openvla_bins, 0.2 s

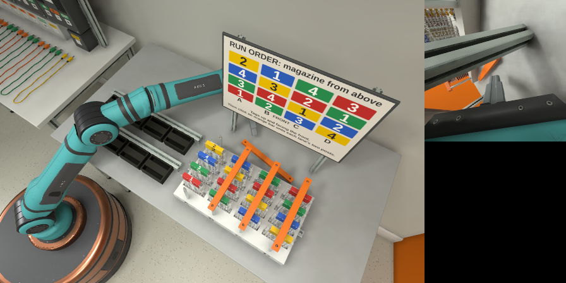R 165 -36 1004, 22 97 12, -7 -11 99, 0. Base. Camera 905, -3 -48 -88

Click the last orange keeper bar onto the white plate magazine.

123 137 124 123 130 136 0 128 128 128
